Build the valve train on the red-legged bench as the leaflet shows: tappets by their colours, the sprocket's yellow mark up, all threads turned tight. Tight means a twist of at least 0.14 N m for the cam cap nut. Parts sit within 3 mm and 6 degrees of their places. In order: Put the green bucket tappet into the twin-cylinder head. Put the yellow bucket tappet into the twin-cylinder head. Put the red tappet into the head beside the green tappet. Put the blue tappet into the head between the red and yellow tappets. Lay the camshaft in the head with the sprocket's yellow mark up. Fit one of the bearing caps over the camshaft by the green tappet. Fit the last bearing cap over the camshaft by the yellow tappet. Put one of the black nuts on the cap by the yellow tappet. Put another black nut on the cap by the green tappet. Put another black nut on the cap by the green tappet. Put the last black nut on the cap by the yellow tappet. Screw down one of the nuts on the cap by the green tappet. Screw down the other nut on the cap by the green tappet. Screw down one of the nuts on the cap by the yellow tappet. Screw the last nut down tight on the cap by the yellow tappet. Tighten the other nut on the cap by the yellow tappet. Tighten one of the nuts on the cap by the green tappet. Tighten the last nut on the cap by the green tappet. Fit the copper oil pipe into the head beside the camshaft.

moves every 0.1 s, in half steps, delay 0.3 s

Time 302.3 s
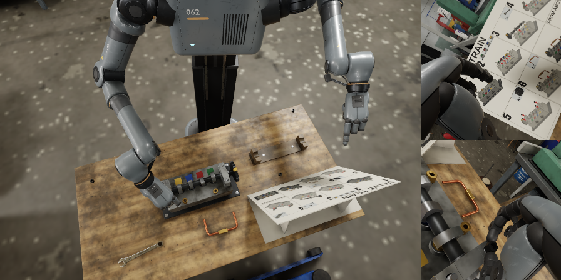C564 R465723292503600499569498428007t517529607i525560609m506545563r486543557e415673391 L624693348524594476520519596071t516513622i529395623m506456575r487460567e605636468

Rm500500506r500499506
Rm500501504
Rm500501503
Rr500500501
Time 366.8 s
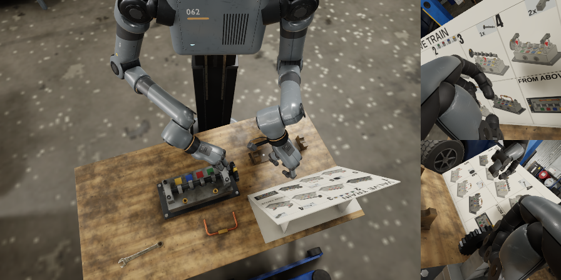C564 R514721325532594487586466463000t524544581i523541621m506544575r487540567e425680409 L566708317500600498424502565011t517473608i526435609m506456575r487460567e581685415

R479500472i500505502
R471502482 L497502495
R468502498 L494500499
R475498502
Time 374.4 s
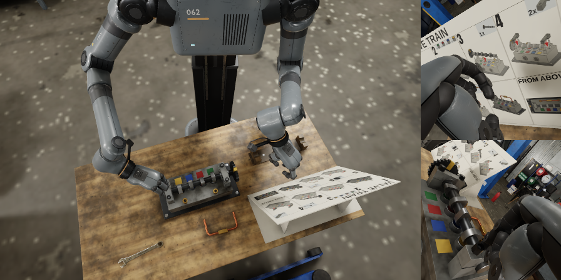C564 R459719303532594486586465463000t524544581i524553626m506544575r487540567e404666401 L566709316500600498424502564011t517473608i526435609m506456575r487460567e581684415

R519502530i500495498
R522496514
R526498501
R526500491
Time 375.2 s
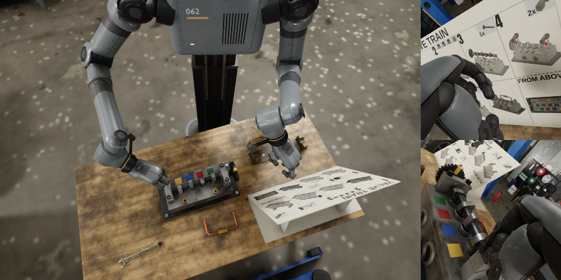C564 R462720308532594487586466463000t524543581i523545623m506544575r487540567e404667404 L566708317500600498424502565011t517473608i526435609m506456575r487460567e581684415

R474500485
R471500491i500496499
R473490491i500494498
R482480489 L496498501
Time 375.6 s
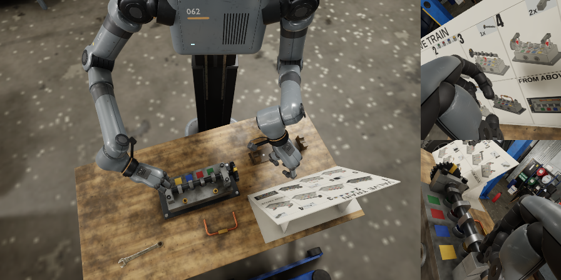C564 R462719305532594487586466463000t524544581i524549625m506544575r487540567e405667401 L566708317500600498424502564011t517473608i526435609m506456575r487460567e581684415

R491482492i500495498
R499492496i500499500
Ri500501500 L504502501
R502500498
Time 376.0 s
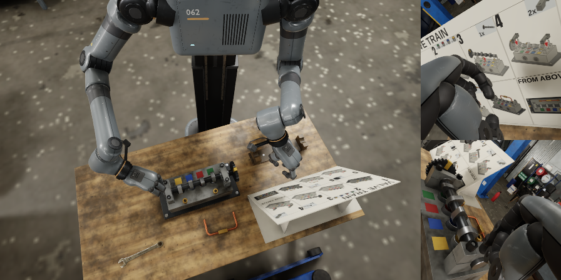C564 R458717302532594486586466463000t524544581i523546623m506544575r487540567e404666400 L565708317500600498424502565011t517473608i526435609m506456575r487460567e581684414

hold
Ri500501500
R502506502
R503520507
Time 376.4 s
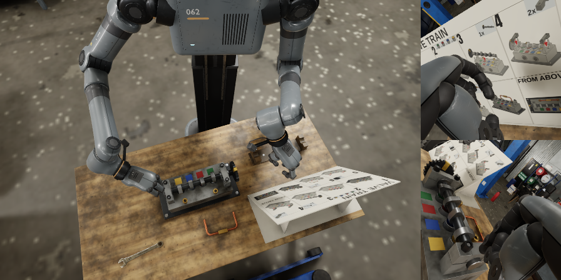C564 R458716301532594487586466463000t524544581i523547624m506544575r487540567e404666400 L566709317500600498424502565011t517473608i526435609m506456575r487460567e581684415

R501522514
R494512521
R491502525
R499500526
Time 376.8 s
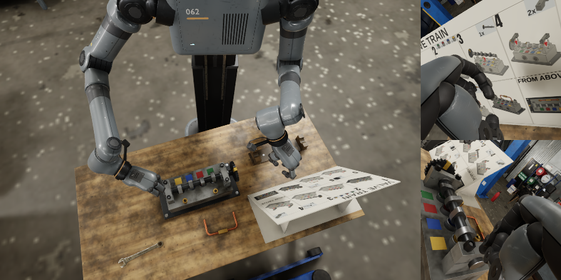C564 R458719302532594487586466463000t524543581i523547624m506544575r487540567e405666401 L566709317500600498424502565011t517473608i526435609m506456575r487460567e581684415

R511500526
R521498520i500502501 L502498502
R525498509
R527500497i500503501
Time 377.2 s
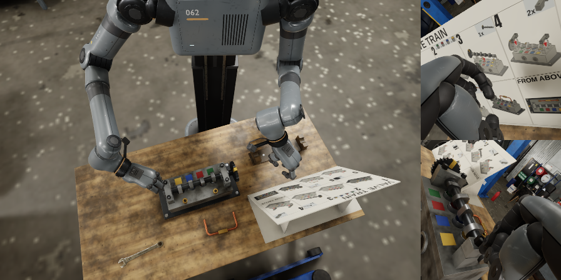C564 R457720307532594487586466463000t524543581i523547624m506544575r487540567e404666405 L565709316500600498424502565011t517473608i526435609m506456575r487460567e581684415

R523500488i500504502
R513500482i500503501
R504500478
R492500478i500501500
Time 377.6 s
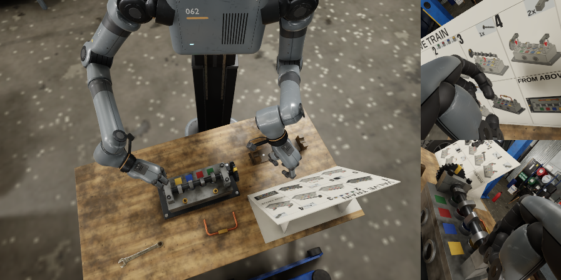C564 R461720308532594487586466463000t524543581i523546623m506544575r487540567e404667405 L565708317500600498424502565011t517473608i526435609m506456575r487460567e581684415

R483500483i500501500
R477500492
R475500502i500498499
R476500510i500495499
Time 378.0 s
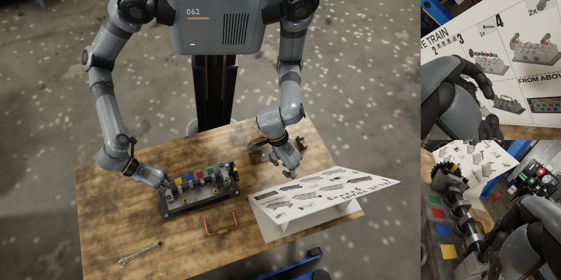C564 R462720304532594487586466463000t524544581i524551625m506544575r487540567e405667401 L566708317500600498424502564011t517473608i526435609m506456575r487460567e581684415

R483500517i499491498
R492500523i499490497 L498498502
R503502529i499487496
R512502533i499487496e493494515
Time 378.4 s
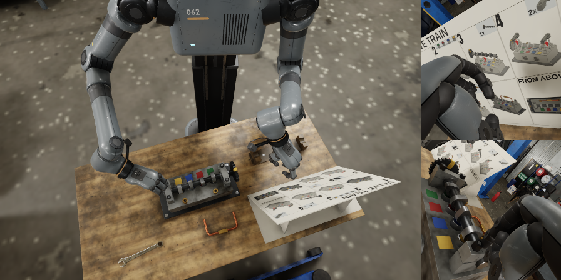C564 R458720304532594486586465463000t524544581i525560627m506544575r487540567e404666402 L566709316500600498424501564011t517473608i526435609m506456575r487460567e581684415

R520504534i499488496e494496511
R531502532i499489496
R533504528
R535504523i499493497 L506496509
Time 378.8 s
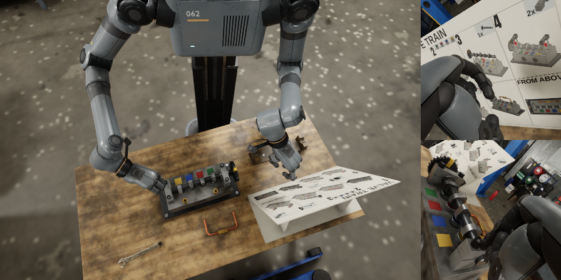C564 R457719304531594484586466462000t524544581i524550625m506544575r487540567e403666404 L565709315500600498424501564011t517473608i526435609m506456575r487460567e581684414

R533500522i500495498
R530490524
R516486515i500498499 L505498507
R494488499 L506498509
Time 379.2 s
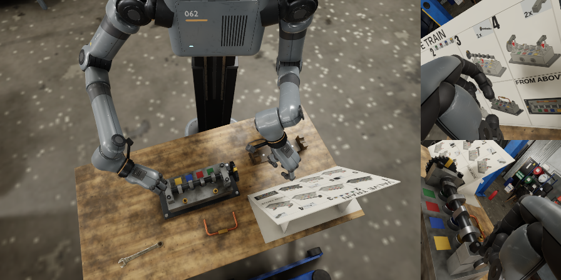C564 R459719303531594484586466462000t524543581i523542622m506544575r487540567e404666403 L565709316501600498424502565011t517473608i526435609m506456575r487460567e581685414

R479498490i500499500
R482500489i500501501
Ri500503501 L495500495
Ri500502501
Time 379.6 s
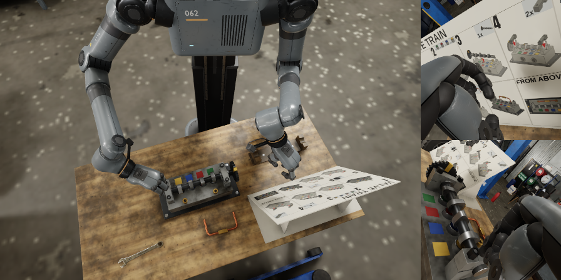C564 R459718303531594486586466463000t524543581i523542622m506544575r487540567e404666400 L566708317500600498424502565011t517473608i526435609m506456575r487460567e581684415

Ri500501501
R502488498i500499500
R504472489i500499500
R511472463i500499500
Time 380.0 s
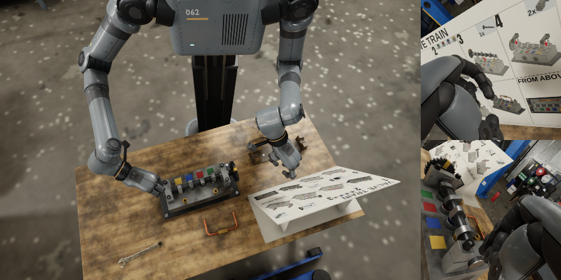C564 R458718301532594487586466463000t524544581i523546623m506544575r487540567e404666399 L565708316500600498424502564011t517473608i526435609m506456575r487460567e581685415

R520488436
R522510433
R517528452
R508528477500500502500
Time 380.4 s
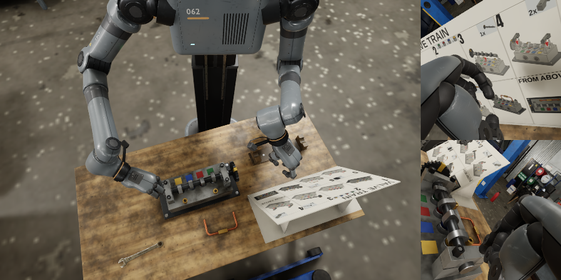C564 R459713296532594486586466463000t524544581i523547624m506544575r487540567e405666392 L566708317500600498424502565011t517473608i526435609m506456575r487460567e581685415

R501514494
hold
hold
hold
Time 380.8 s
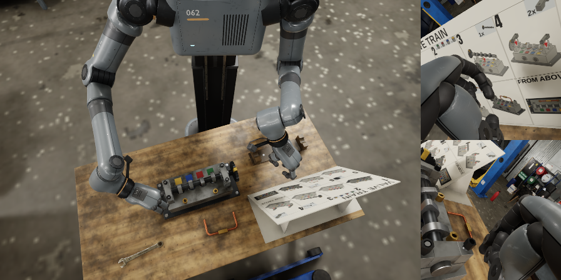C564 R462718287531594487587466463000t524544581i523547624m506544575r487540567e409667385 L566709316500600498424502565011t517473608i526435609m506456575r487460567e581685415

R503506505
R504510511
R498508520
R491502525
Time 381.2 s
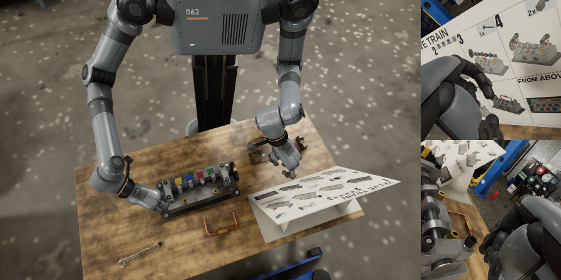C564 R462718287531594487586466463000t524544581i523547624m506544575r487540567e409667385 L566708317500600498424502565011t517473608i526435609m506456575r487460567e581685415

R495502526
R508500526
R516500521
R522498512
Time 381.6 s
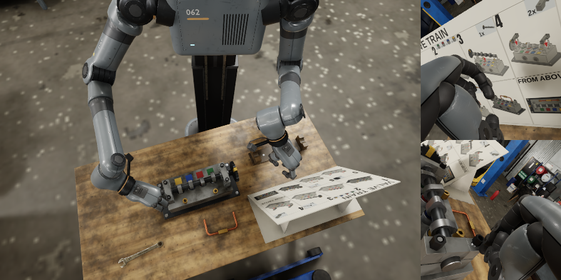C564 R461720290531594486586466463000t524544581i523547624m506544575r487540567e408667388 L566708316500600498424502565011t517473608i526435609m506456575r487460567e581685415

R524500500
R524498490
R517498483
R509498475i500504502
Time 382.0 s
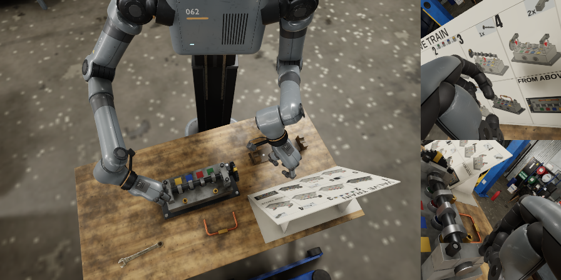C564 R464720295531594487587466463000t524544581i523543622m506544575r487540567e408668392 L565708317500600498424502565011t517473608i526435609m506456575r487460567e581685414

R497498473i500505502
R485500473i500504501
R475502483
R470500495
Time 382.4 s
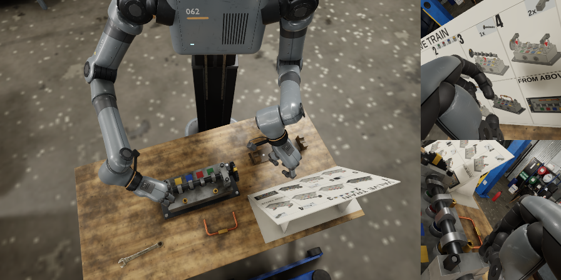C564 R467720292531594487587466463000t524544581i524548624m506544575r487540567e410668388 L566708317500600498424502565011t517473608i526435609m506456575r487460567e581685415

R470500507
R476502518500500500500 L498498502
R491502525i500498499
R505500527
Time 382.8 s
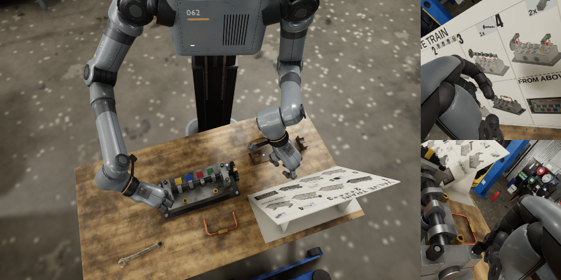C564 R463720289531594486586466463000t524544581i524551625m506544575r487540567e409668388 L566709316500600498424502564011t517473608i526435609m506456575r487460567e581685415

R518500526i500500501
R526498513 L503500505
R526498501i500501500
R524500490
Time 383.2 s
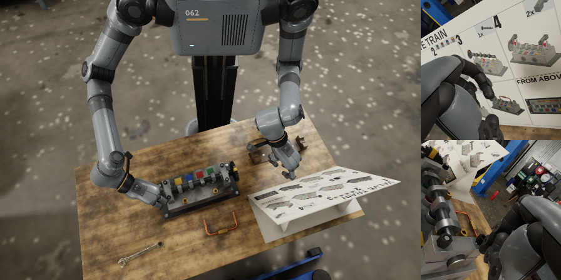C564 R461720293531594487586466463000t524544581i523547624m506544575r487540567e408668392 L565708316500600498424502565011t517473608i526435609m506456575r487460567e581685414

R520500481 L502500498
R511500475i501506503
R497498473i501507503
R483500472i500504502 L499502496
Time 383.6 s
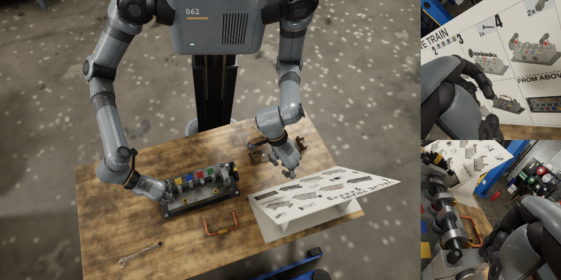C564 R466720294531594487586466463000t524544581i523542621m506544575r487540567e409669390 L565708317500600498424502565011t517473608i526435609m506456575r487460567e581685415

R474502485i500499500
R470502497
R474500509i500497499 L498498502
R480500519
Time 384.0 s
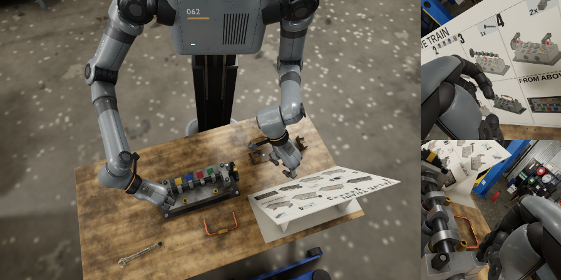C564 R467720290531594487586466463000t524544581i524550625m506544575r487540567e410668388 L566708317500600498424502564011t517473608i526435609m506456575r487460567e581685415

R494500523i500495498
R508500526i500495498
R518500526
R526498515 L503500505
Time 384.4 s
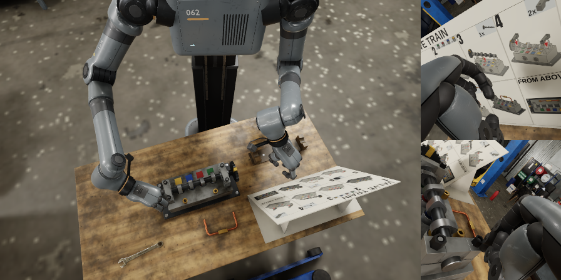C564 R461720290531594486586466463000t524544581i524550625m506544575r487540567e409668389 L566708316500600498424502564011t517473608i526435609m506456575r487460567e581685414

R526498501
R526500491
R520500481
R511498475
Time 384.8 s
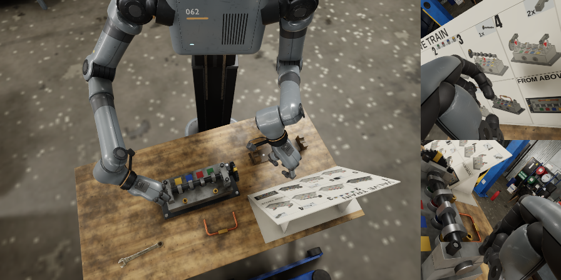C564 R463720295531594487586466463000t524543581i523544623m506544575r487540567e408668392 L565708317500600498424502565011t517473608i526435609m506456575r487460567e581685415

R498500477i500501500
R483500481i500501501
R474500487i500501501
R473498493i500499500
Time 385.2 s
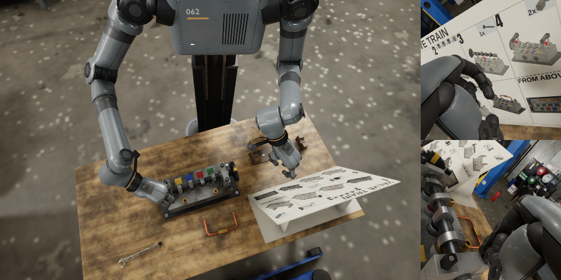C564 R467720292531594487586466463000t524543581i523546623m506544575r487540567e410669389 L566708317500600498424502565011t517473608i526435609m506456575r487460567e581685415

R477488492 L496498499
R484478487i500495498
R494482489i500496498
Ri500499500
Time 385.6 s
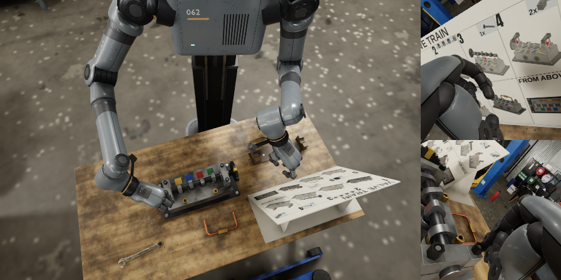C564 R464720289532594487586466463000t524544581i524552625m506544575r487540567e410668387 L566709317500600498424502564011t517473608i526435609m506456575r487460567e581685415

R502500498i500499500 L502500500
Ri500498500 L502500500
Ri500500501
hold
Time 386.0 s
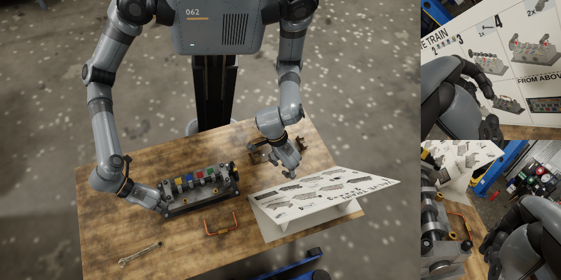C564 R462717287531594487586466463000t524544581i523546623m506544575r487540567e409667386 L565708317500600498424502565011t517473608i526435609m506456575r487460567e581685414

R501506504
R504518509
R501522514
R492512521
R492502523
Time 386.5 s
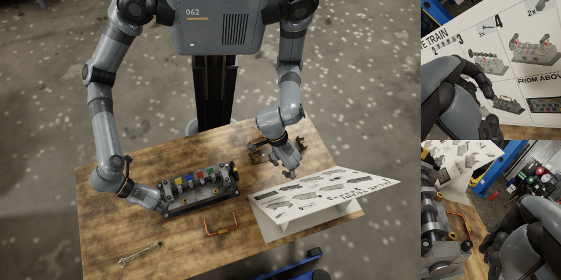C564 R462718288531594487586466463000t524544581i524548624m506544575r487540567e410668386 L566708317500600498424502565011t517473608i526435609m506456575r487460567e581685415

R500500524i500499500
R511500526e491496517
R522500522
R525498509
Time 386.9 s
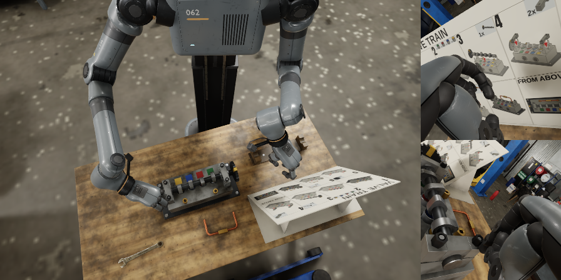C564 R461720291531594486586466463000t524544581i523547624m506544575r487540567e408668390 L566709316500600498424502565011t517473608i526435609m506456575r487460567e581685414

R527500497i500502501
R523500488
R516500479i500505502
R505498474i500506502
